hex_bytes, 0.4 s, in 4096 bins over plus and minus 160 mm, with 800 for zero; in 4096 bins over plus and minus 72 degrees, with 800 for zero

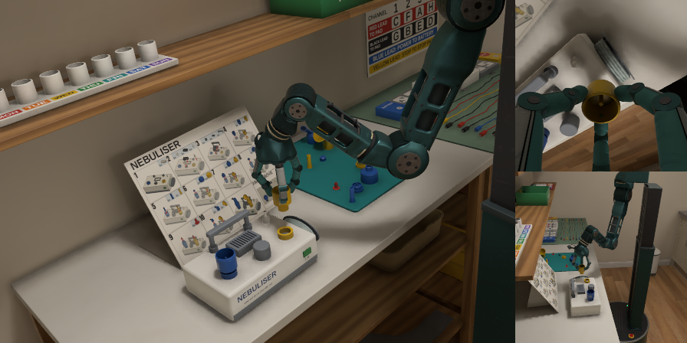R -29 655 1122, 0 100 0, 92 0 -40, 37, tips 0 -27 151, 23 13 151, -23 13 151. Base. Camera 827, -6 47 88, 99 13 0

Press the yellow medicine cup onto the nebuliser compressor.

6408B18EF8097FF781D9C800800800800800800800800800800800800
